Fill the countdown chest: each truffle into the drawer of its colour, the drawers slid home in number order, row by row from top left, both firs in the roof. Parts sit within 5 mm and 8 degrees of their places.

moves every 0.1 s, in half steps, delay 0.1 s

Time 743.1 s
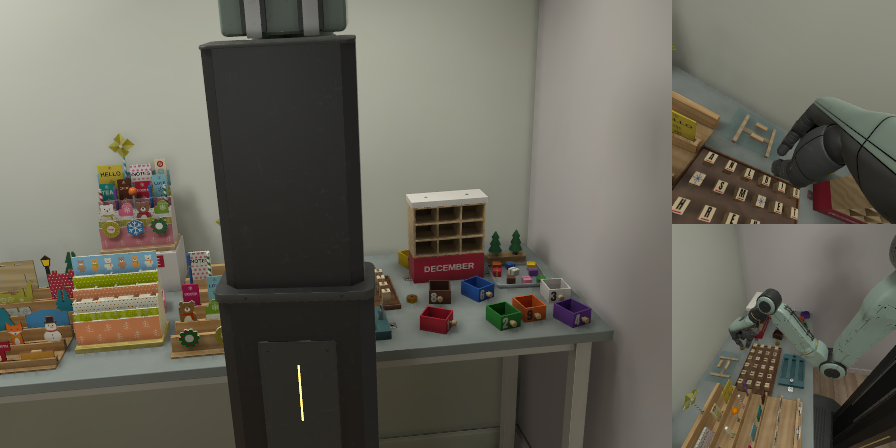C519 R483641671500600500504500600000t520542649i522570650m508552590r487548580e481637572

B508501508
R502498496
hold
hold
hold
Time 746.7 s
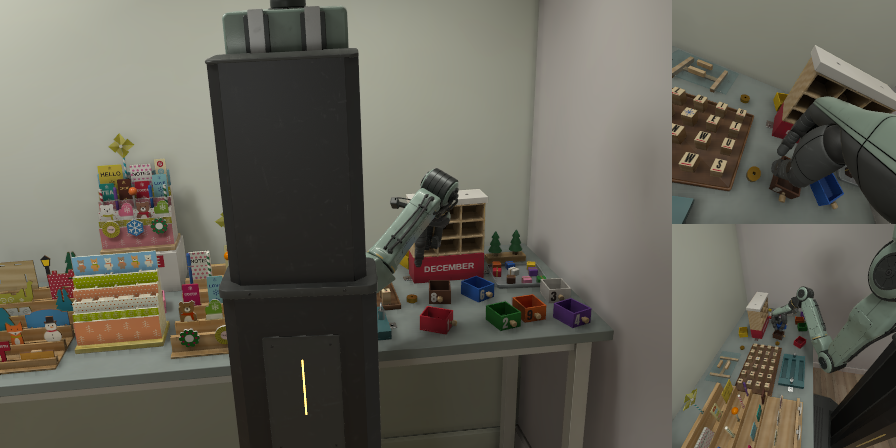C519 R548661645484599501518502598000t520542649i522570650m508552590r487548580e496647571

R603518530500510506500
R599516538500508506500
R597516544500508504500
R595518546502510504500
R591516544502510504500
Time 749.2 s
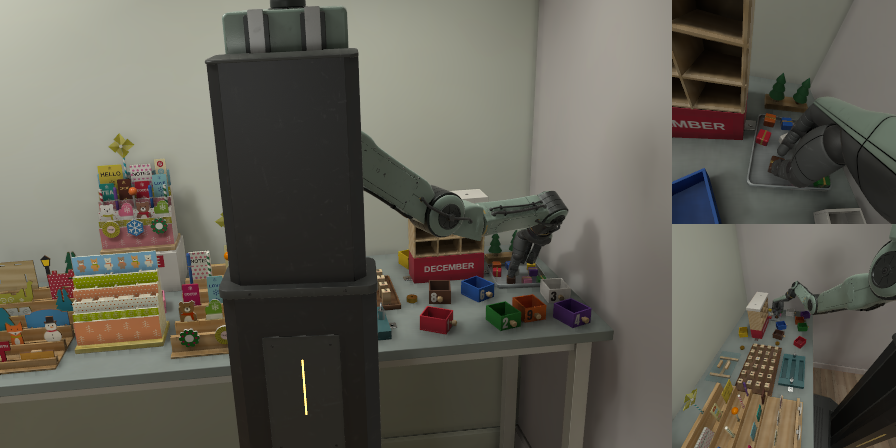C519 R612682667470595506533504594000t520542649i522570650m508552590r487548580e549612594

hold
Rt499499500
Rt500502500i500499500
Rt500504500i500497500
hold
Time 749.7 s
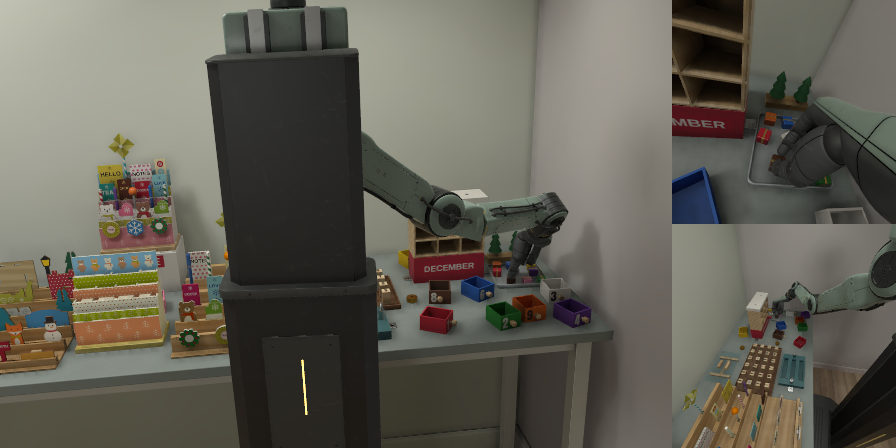C519 R612682667470595506533504594000t520543648i522570650m508552590r487548580e549612594

Rt499504500i500496500
Rt499504500i500496500
Rt499505500i500496500
Rt499500500i501495500
Rt500503499i500498499
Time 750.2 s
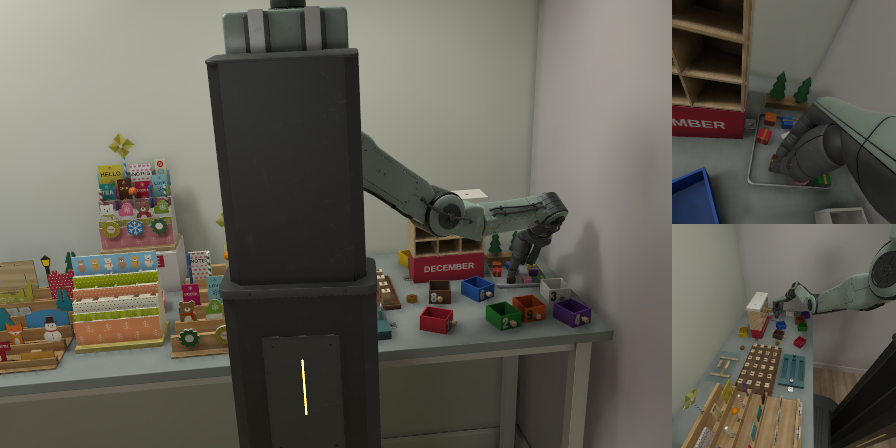C519 R612682667470595506534504594000t519546649i522566650m508552590r487548580e549612594

Rt501507497i501494497m500500497r500500497
Rm500499496r500500496
Ri501494498
Rm500500496r500500497
R500496500m500500496r500500497
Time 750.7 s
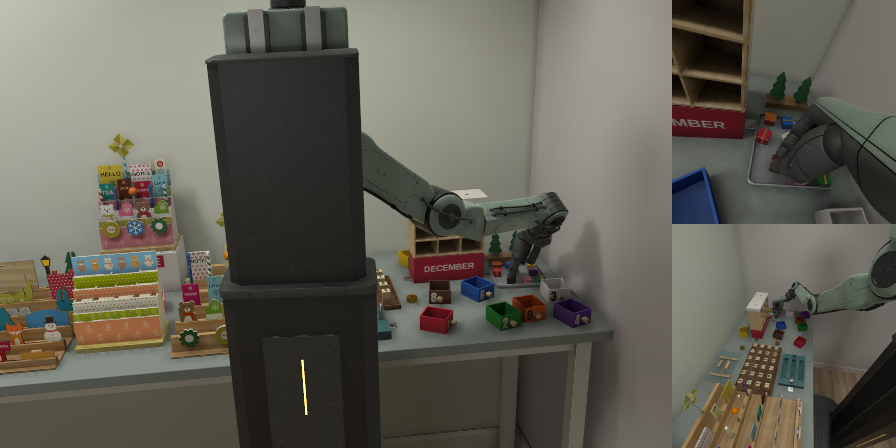C519 R612682667470595506533504594000t519546649i522566650m508551586r487549576e549612594

R498476498
R492458496t501505499i501496499m500500496r500500497
R476452493502498500500t500505499m500501498r500501498
R462454489i501495498
R450464483500498502500t501506498
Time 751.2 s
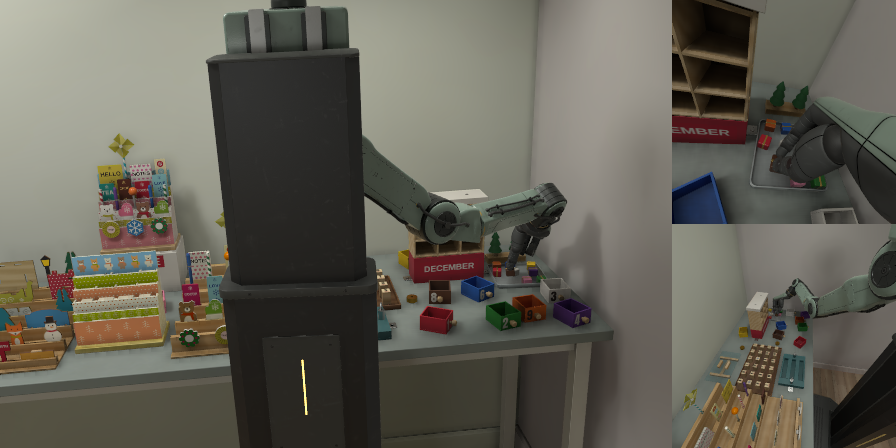C519 R610675666470595507533504594000t519547649i522567651m508552581r487549572e545617592

R437476480498496502500t501507498i501494498m500501499r500501499
R429482478m500501498
R417486474500494502500r500501498
R405490470500494502500m500500498
R399492466500494502500
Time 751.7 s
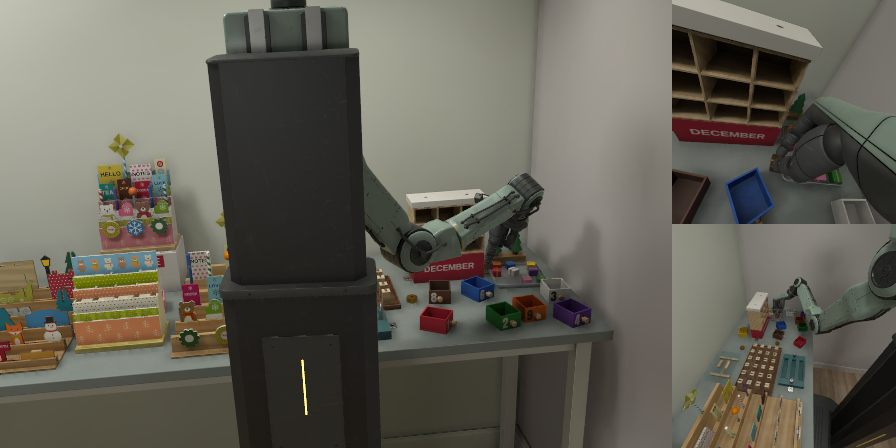C519 R592668660470595506530504595000t519547649i522567650m508554579r487550570e530631586

R397494466500494502500
R401500468500494502500
R411506472498494502500
R435518480
R462530489
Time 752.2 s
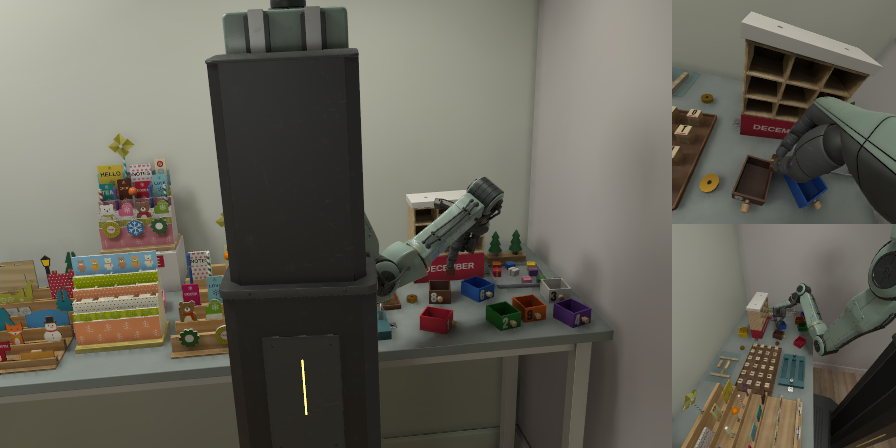C519 R565667651471596505526503596000t519547649i523567650m508553578r487551569e509643577

R482524494500498504500t501506498i500494498
R496510498t501504499i500496499m500500501r500500501
Rm500500502r500499502
R500500500m500500503
R498502500r500499502
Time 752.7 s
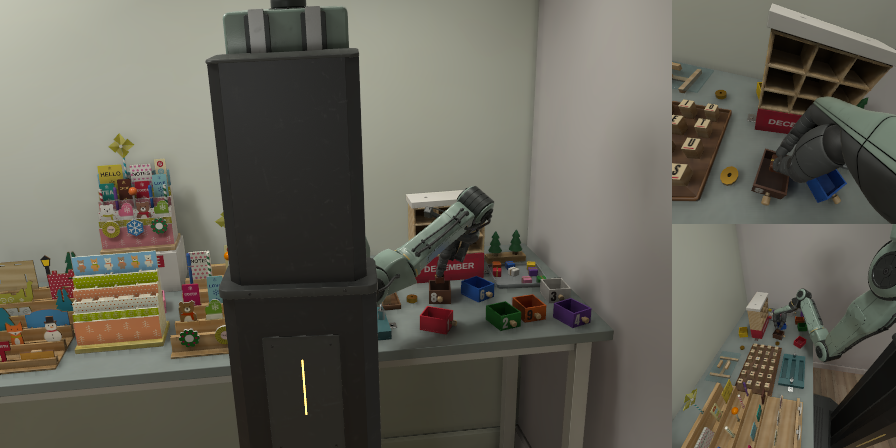C519 R560671649469595504525504597000t519547649i522567651m508553579r487550570e505644574

R500522500
R502544498
R500548498
R500540500
R500524500500500498500
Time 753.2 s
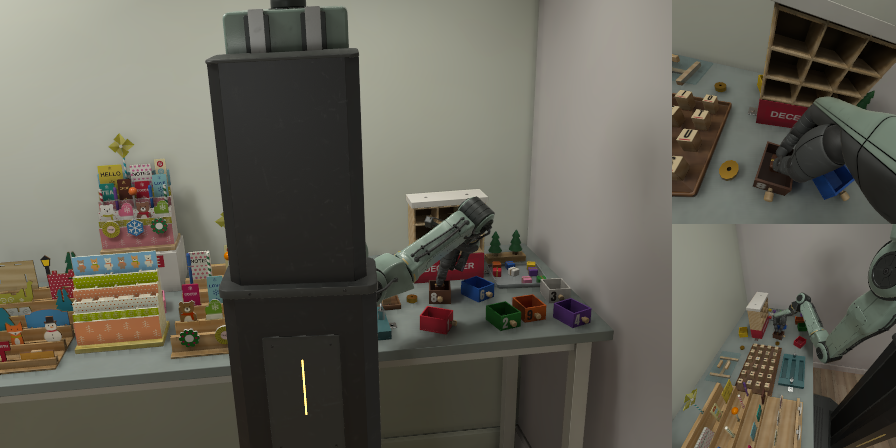C519 R560679649469595504525504597000t519547649i522567651m508553581r487549572e503645573

hold
hold
hold
Rm500499502r500500501
Rt500501499i500499499m500499504r500500503
Rt500497500i499502500m500500506r500499506
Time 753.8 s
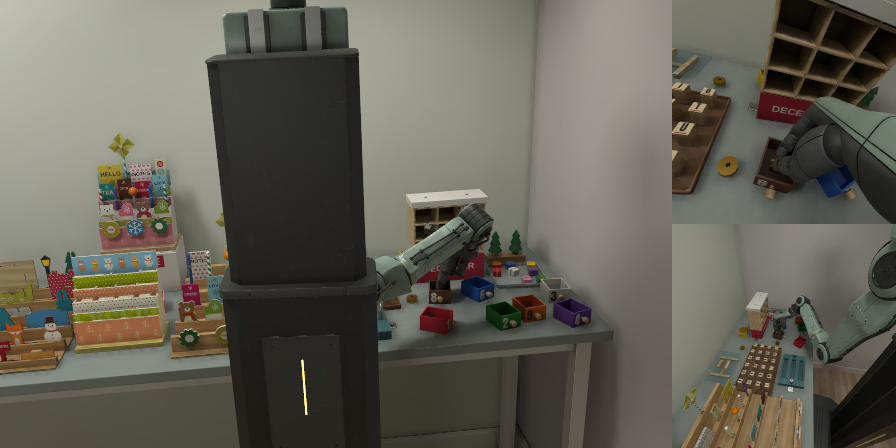C519 R560682649470595504525504597000t519547649i522567651m508553581r487549572e503645573

Rt500495500i499504500m500500507r500499506
Rm500500503
Rm500500502r500500502
Rm500500501
hold
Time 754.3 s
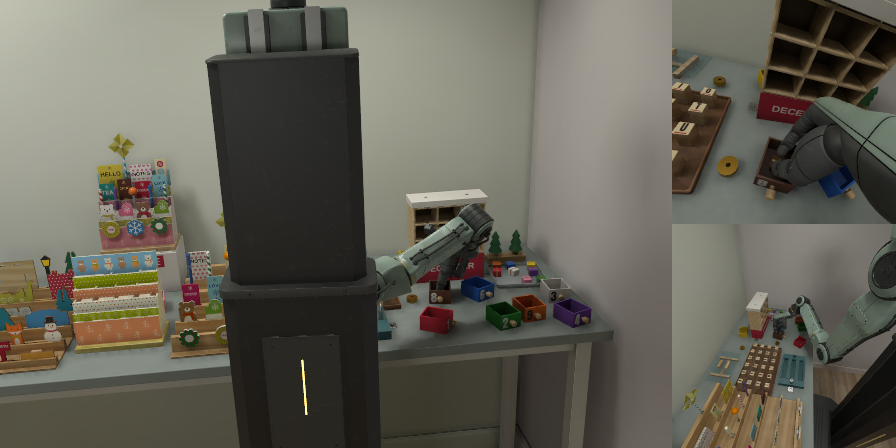C519 R560682649470595504525504597000t519542649i521571650m508553589r487548579e502645573

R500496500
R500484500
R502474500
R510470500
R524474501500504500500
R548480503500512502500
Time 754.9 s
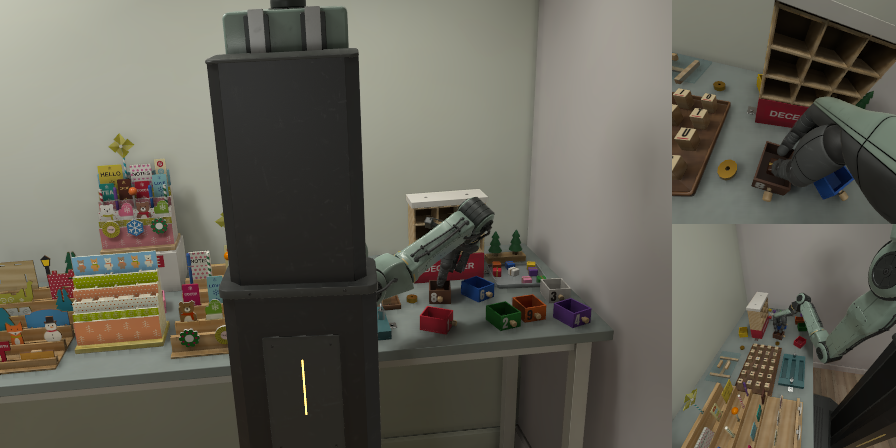C519 R561677649470595504525504597001t519542649i521571651m508552590r487548580e504645574

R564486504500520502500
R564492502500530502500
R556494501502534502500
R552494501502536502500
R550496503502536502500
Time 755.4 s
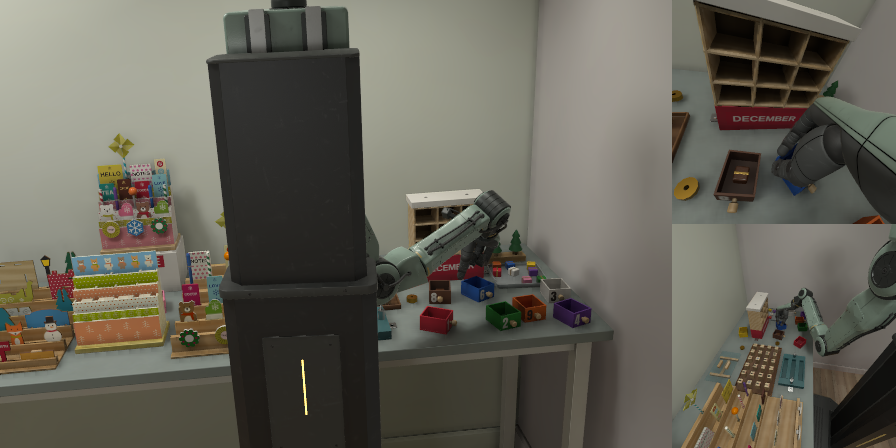C519 R576673650469594511545504589001t519542649i521571651m508552590r487548580e511642576

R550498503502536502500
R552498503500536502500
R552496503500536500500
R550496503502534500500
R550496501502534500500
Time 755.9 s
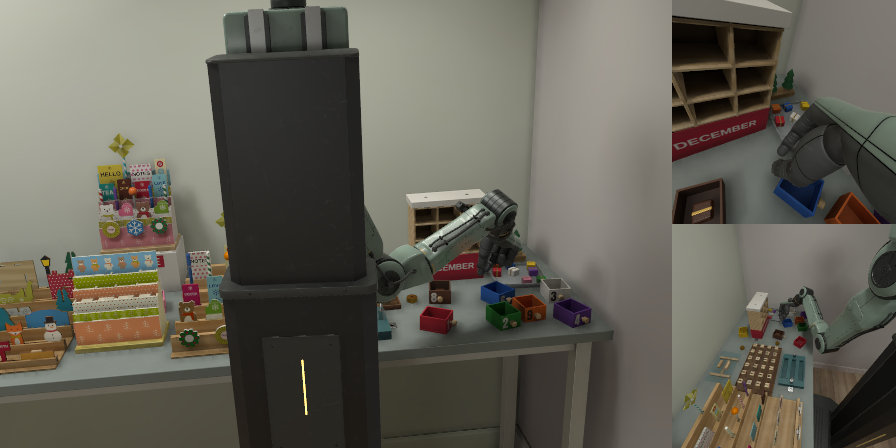C519 R591672651472593523573505568001t519542649i521571651m508552590r487548580e514641577

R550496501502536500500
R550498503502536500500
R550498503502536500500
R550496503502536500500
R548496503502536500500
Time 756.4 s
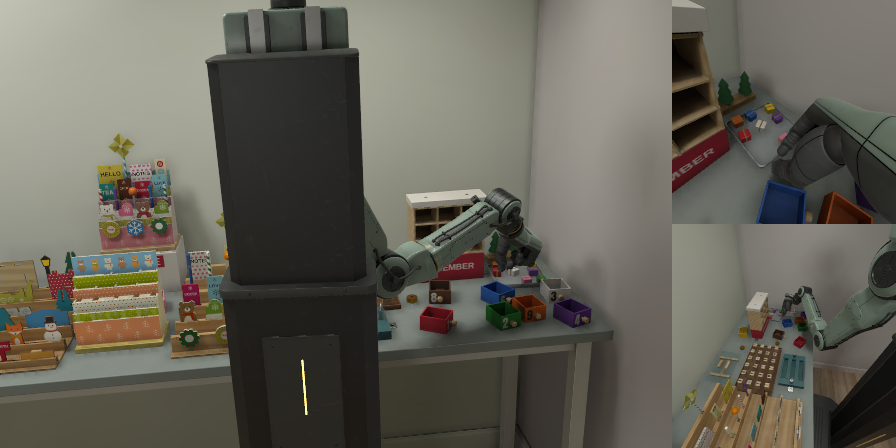C519 R606671652480592533591505540001t519542649i521571651m508552590r487548580e517640579

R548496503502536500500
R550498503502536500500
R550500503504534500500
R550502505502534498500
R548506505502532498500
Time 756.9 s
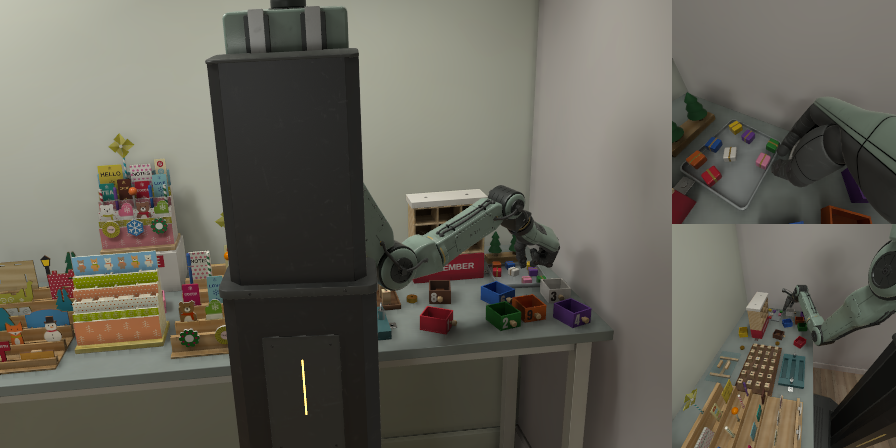C519 R620671653492591540600506507001t519542649i521571651m508552590r487548580e522636583

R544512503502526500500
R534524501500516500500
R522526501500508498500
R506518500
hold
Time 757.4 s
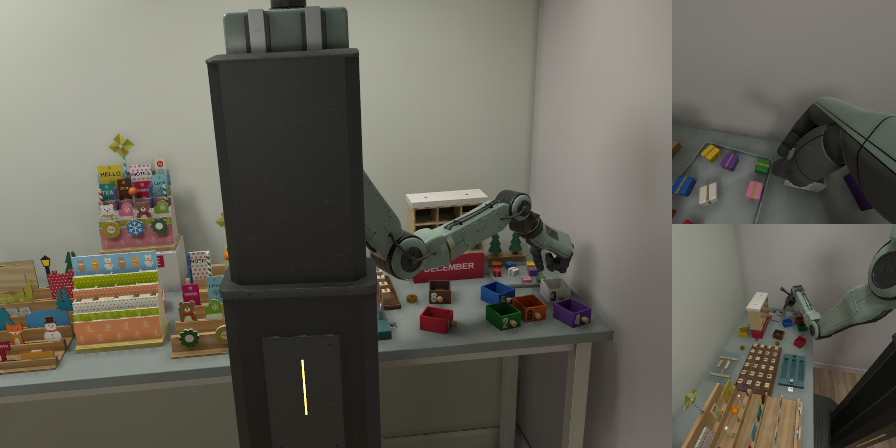C519 R631676654500591542599506487001t519542649i521571651m508552590r487548580e527633587

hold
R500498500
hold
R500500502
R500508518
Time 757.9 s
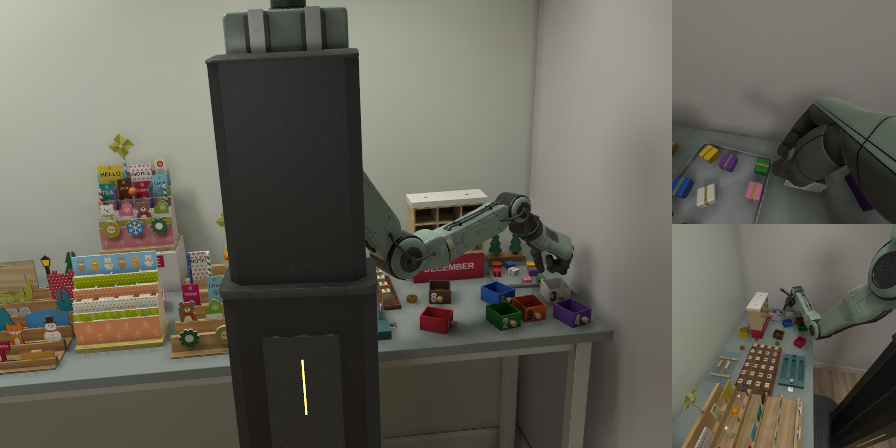C519 R631676654501591542599505487001t519542649i521571651m508552590r487548580e526633587

R501518538500502500500
R499528538
R499532522
R500520506
R500506500
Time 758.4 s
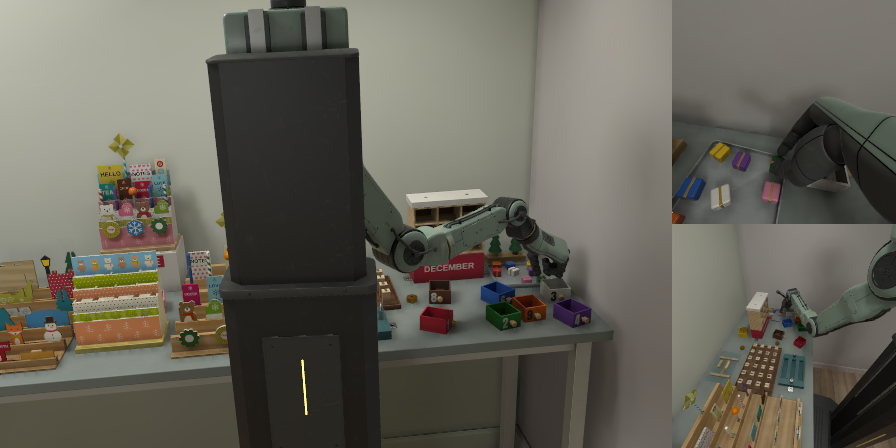C519 R631682661501591542599505486001t519542649i521571651m508552590r487548580e528631590

hold
hold
hold
Rt500502500i500498500
Rt500505500i501494500
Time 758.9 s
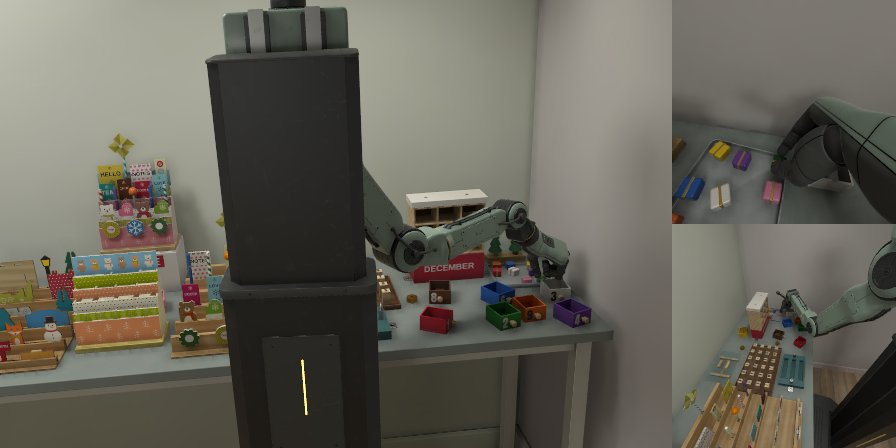C519 R632682661501591542599505486001t519542649i521571651m508552590r487548580e528631590

Rt500506500
Rt500506500i501493500
Rt500503499i500496499
Rt500507498i501493498m500500498r500500498
Ri501492497m500499496r500500496
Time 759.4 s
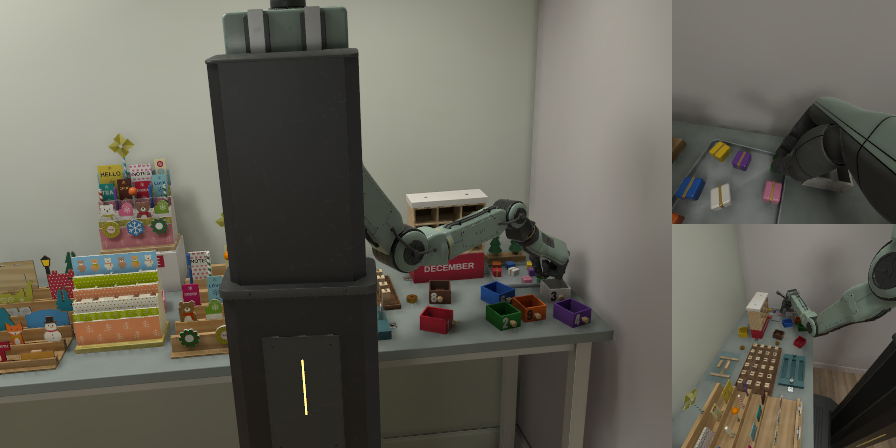C519 R631682661501591542599505486000t519546649i522565651m508552590r487548580e528631590

hold
R498500500m500500496r500500496
R498486500m500500496r500500497
R498466498i501493498m500500496r500500497
R488450484500506500500t501506498i501495499m500500496r500501497
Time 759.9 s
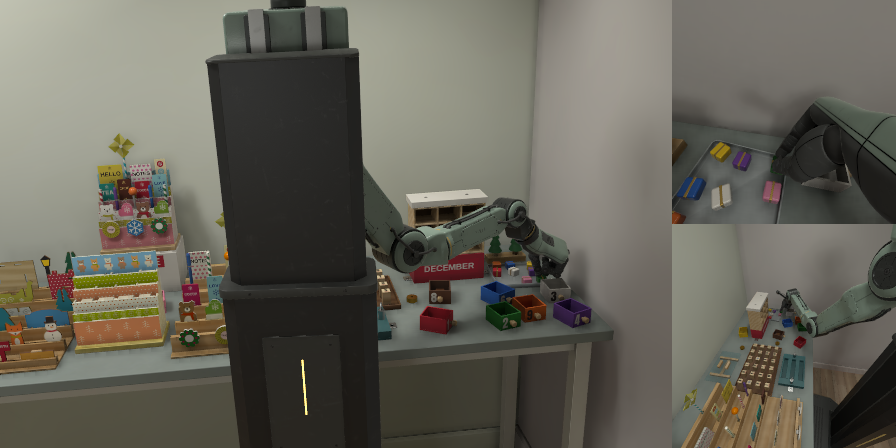C519 R631680661501591542599505486000t519545649i522565650m508552583r487549574e528631590

R475446467500514500500m500501498
R465456457500524500500r500501500
R459470455500532502500m500501501
R459484453500536502500i501494498
R461490451498538500500t501506498i501493497
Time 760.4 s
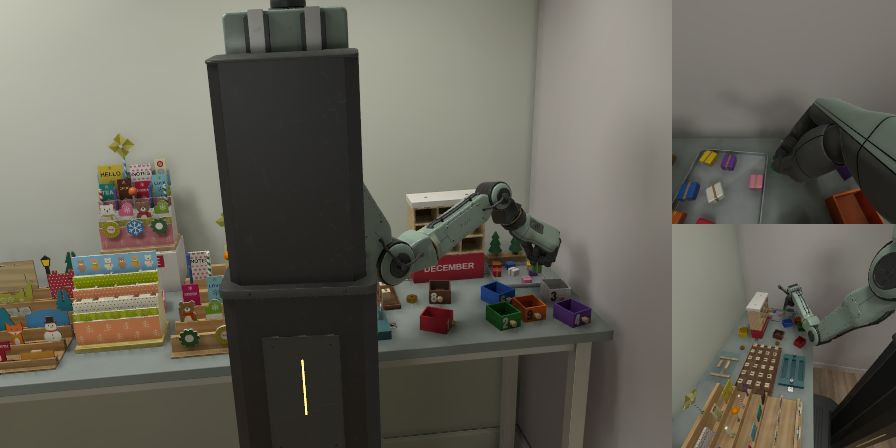C519 R623669651510590542594505466000t519546649i522565651m508553581r487550572e520636587

R459494451498538500500t501507498m500500499r500500499
R457496451500536502500m500500498r499501498
R459498451500536502500i501493498m500500497
R459498451498538500500r500501498
R459498453498538500500
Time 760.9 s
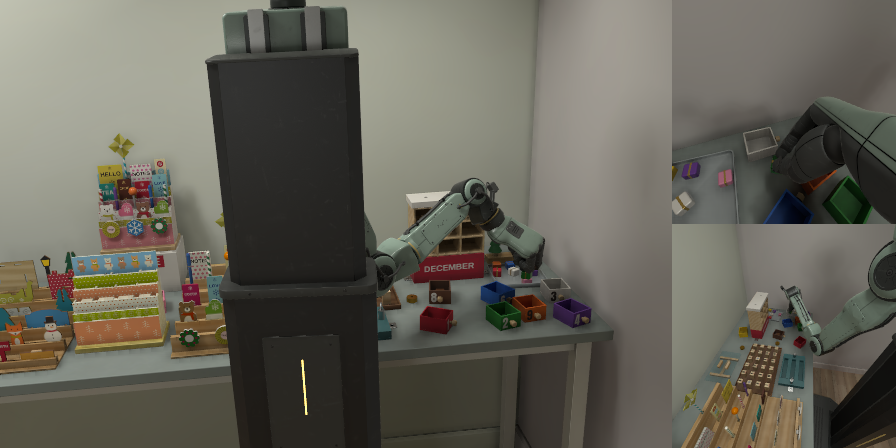C519 R613667637524590536576506435000t519546649i522565651m508553579r486551571e510641583

R459496453498538502500
R459496451500538502500
R459498451500538502500
R461500451498538502500
R461500453498538500500
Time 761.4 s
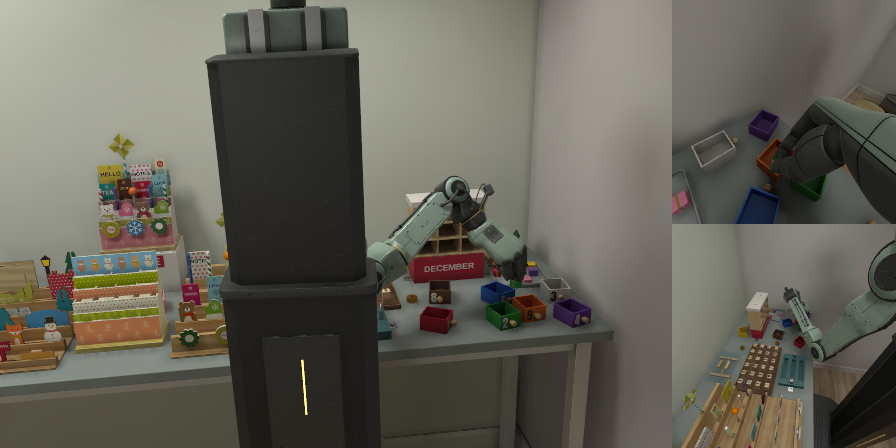C519 R601666623535590525548506413000t519546649i522565651m508553578r487551570e503644580

R461504455498534500500
R461508455498530502500
R469520463500522502500
R481530474500514502500
R490524486t501506498i501494498
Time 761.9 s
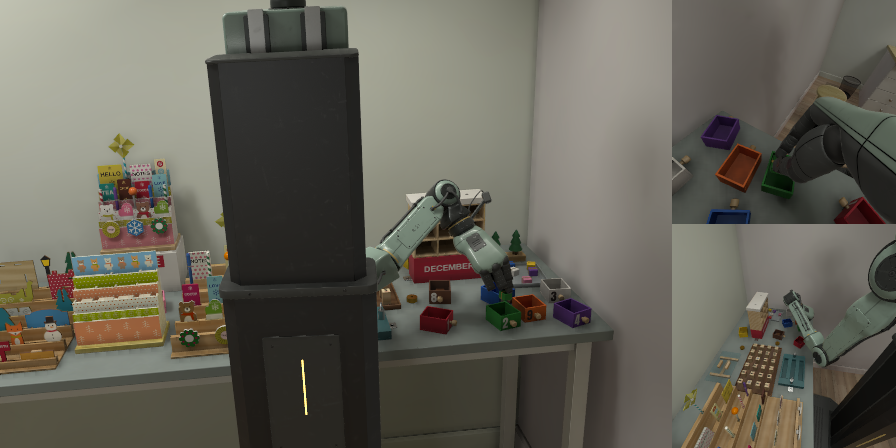C519 R592669611540590515523506403000t519546649i522565651m508553578r487551570e499645577

R498510496498502500500t501505498i501495498m500500501r500499501
Rm500500502r500499502
Rm500500503r500499503
R498500500
R498520500
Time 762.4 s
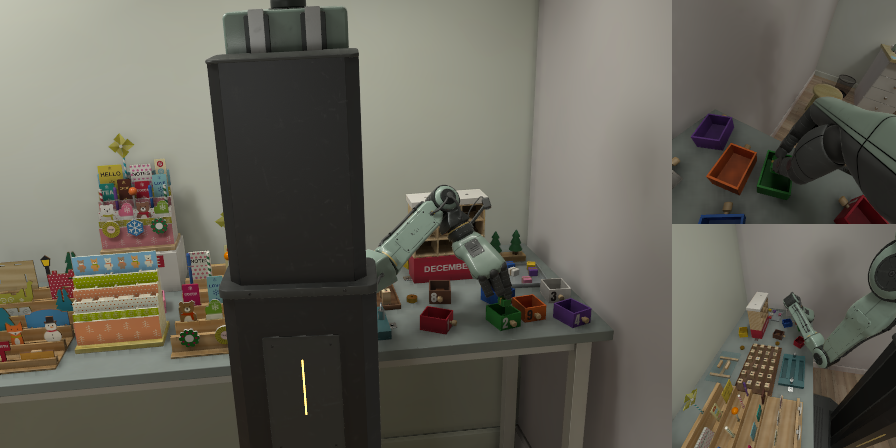C519 R591671610540591514521505402000t519545649i523565650m508553581r487550572e498646576

R498546500
R498550500
R500540500
R500522500
R500508498
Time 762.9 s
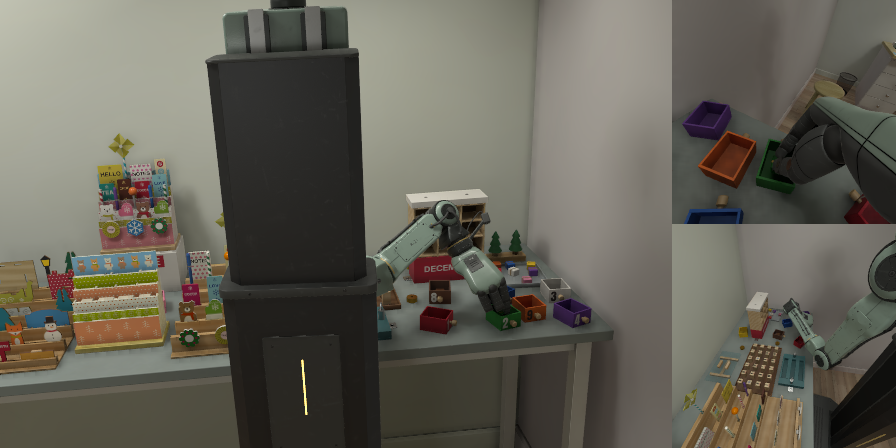C519 R591681610540591514521505402000t519545649i523565650m508553581r487550573e496646575

hold
hold
Ri500495499m500499501
Rt501504499i500497499m500499502r500499502
Rt501500500i499501500m500499505r500499504
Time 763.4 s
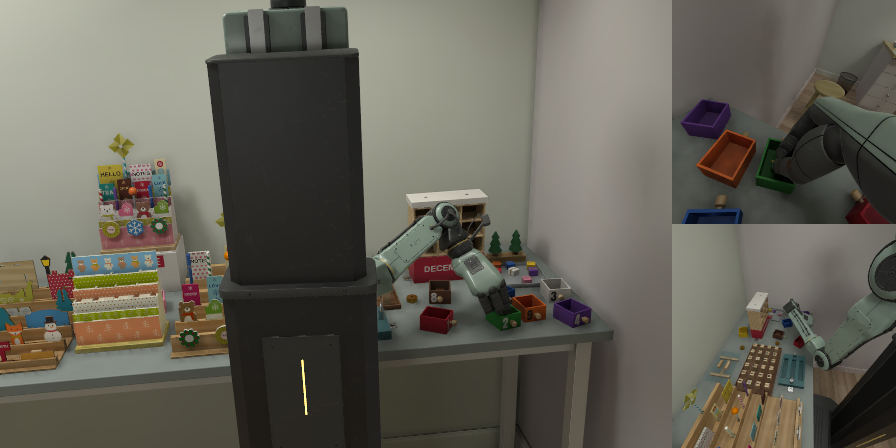C519 R591682610540591514521505402000t519546649i522565651m508553582r487550573e496646574

Rt500497500i499505499m500500507r500499506
Rt500496500i499505500r500499505
Ri499505500
hold
R500490500i500501500
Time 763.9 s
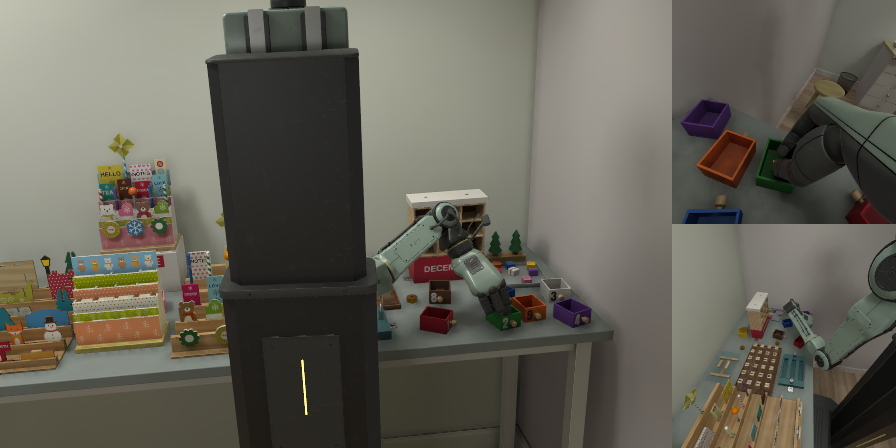C519 R591682610540591514521505402000t519542649i521570650m508552589r487548579e496646574

R500476502
R504470508
R508472518500498500500
R517480536500490500500
R525490551500478500500
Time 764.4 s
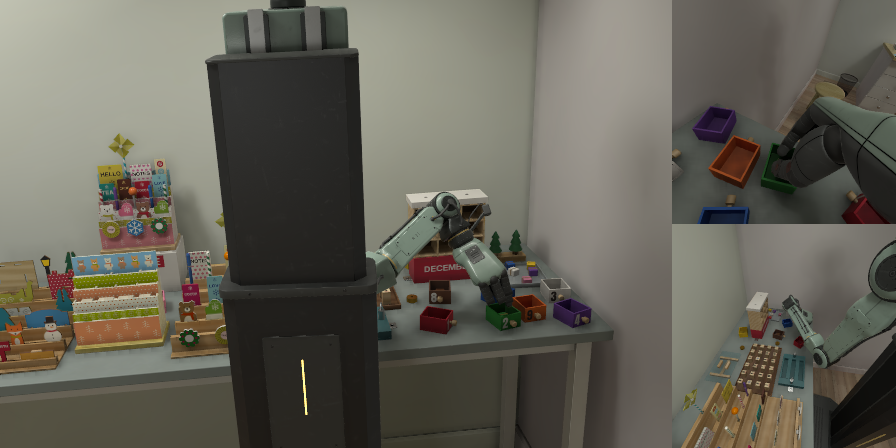C519 R593675613540591514523505403001t519542649i521571650m508552589r487548579e498646576

R527496553500470500500
R523500545500464500500
R521498542500462500500
R519498540500462498500
R519500540500462498500
